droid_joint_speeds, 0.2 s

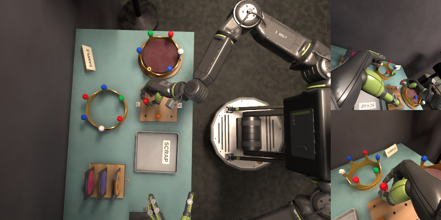R joints 97 34 -95 96 -136 73 -47, 643 -118 146, 49 42 -76, 66 -75 1, 8, tips 15 29 124, 15 61 125, 7 44 66, -10 41 58, -22 41 53. L joints 55 30 2 98 -104 82 -120, 549 194 324, 7 -95 -29, -100 -7 -1, 96, tips 15 12 123, 21 -106 124, 4 -106 125, -13 -107 122, -28 -104 102. Torso joints 361. Camera 568 6 1053, 0 -10 -100, -100 -1 0

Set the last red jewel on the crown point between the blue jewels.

[0.06, 0.67, 0.04, 0.33, 0.10, -0.18, -0.31, 1.00, 0.000, 0.000, 0.000, 0.000, 0.000, 0.000, 0.000, 0.000, -0.012, 0.000, 0.005, -0.006, -0.001, 0.004, -0.009, 0.00, 0.00, 0.00, -0.01, 0.00, 0.00, 0.00, 0.00, 0.000, 0.000, 0.000, 0.000, 0.000, 0.000, 0.000, 0.000, 0.000, 0.000, 0.000, 0.000, 0.000, 0.000, 0.000, 0.000]
